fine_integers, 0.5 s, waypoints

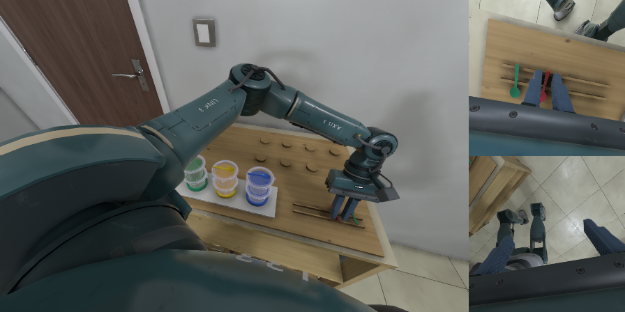R 281 -265 337, 0 0 -100, 0 -100 0, 110. L 449 14 39, -28 -15 -95, -49 87 1, 16. Base. Head 45 43. Camera 88 59 466, 52 52 -68, 71 -71 0
28147,-26537,33711,-31415,-3,-7,11000,44902,1447,3919,7232,-27314,1105,1637,0,0,0,7862,7515

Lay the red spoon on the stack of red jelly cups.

28149,-26512,33711,-31417,-3,-10,11000,44841,1341,3608,7354,-27302,1139,1337,-9,6,4,7855,7514
